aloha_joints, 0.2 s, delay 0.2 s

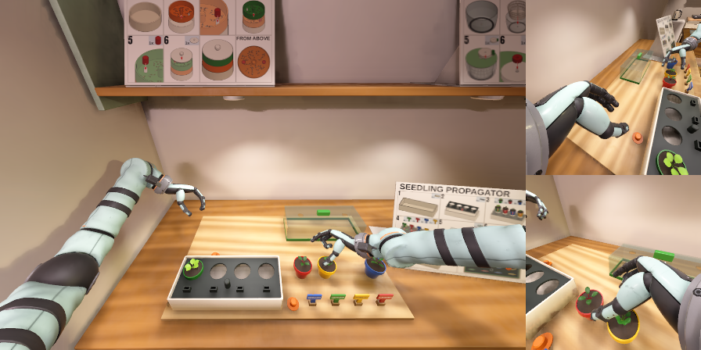R joints 89 75 -115 110 71 8 71, 475 -173 117, -11 70 -70, 99 17 1, 48, tips 13 -2 105, 13 81 106, 5 37 62. L joints 59 38 -10 54 127 -119 30, 567 225 200, -48 -45 -76, -76 64 11, 32, tips 12 -17 104, 18 -61 105, 4 -62 105. Torso joints 302. Base. Camera 123 0 596, 86 0 -51, 0 -100 0
[1.035, 0.655, -0.171, 0.950, 2.214, -2.073, 0.526, 0.40, 0.012, -0.017, 0.104, 0.018, -0.061, 0.105, 0.004, -0.062, 0.105, 1.546, 1.309, -2.015, 1.919, 1.237, 0.146, 1.235, 0.60, 0.013, -0.002, 0.105, 0.013, 0.081, 0.106, 0.005, 0.037, 0.062, 0.302, 0.000, 0.000, 0.000]

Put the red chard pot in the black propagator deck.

[1.035, 0.656, -0.171, 0.951, 2.214, -2.073, 0.526, 0.40, 0.012, -0.017, 0.104, 0.018, -0.061, 0.105, 0.004, -0.062, 0.105, 1.585, 1.296, -2.077, 1.909, 1.198, 0.176, 1.267, 0.60, 0.013, -0.002, 0.104, 0.013, 0.081, 0.106, 0.005, 0.037, 0.062, 0.302, 0.000, 0.000, 0.000]
